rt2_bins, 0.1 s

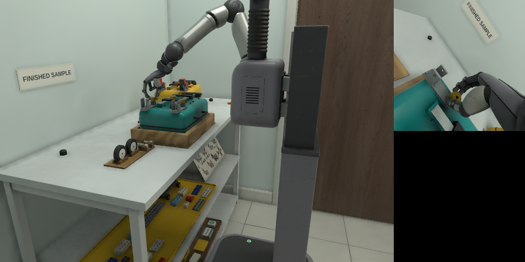R 466 -41 925, -1 0 -100, 99 12 -1, 16, tips 13 25 103, 20 53 104, 5 55 105, -9 36 47. Base. Camera -98 977 1153, 33 -89 -31, -94 -34 -1

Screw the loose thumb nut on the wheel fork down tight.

0 128 128 128 128 127 87 251 128 128 128 128 128 128 128 128 128 128 128 128 128 128 128
